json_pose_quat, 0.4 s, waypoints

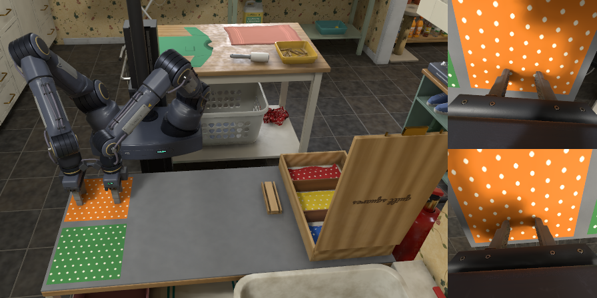R 448 -203 14, 0 1 -100, 100 -2 0, 45. L 450 -79 13, 0 0 -100, -100 2 0, 46. Base. Camera 1396 167 946, -78 10 -62, 11 99 2
{"right": {"position": [0.448, -0.203, 0.014], "rotation": [0.002, -0.713, -0.701, -0.001], "gripper": 0.045}, "left": {"position": [0.450, -0.079, 0.013], "rotation": [0.001, -0.701, 0.713, 0.001], "gripper": 0.046}, "base": [0.000, 0.000, 0.000]}

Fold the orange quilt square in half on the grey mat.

{"right": {"position": [0.447, -0.204, 0.009], "rotation": [-0.001, -0.713, -0.701, 0.000], "gripper": 0.041}, "left": {"position": [0.450, -0.079, 0.010], "gripper": 0.041}}
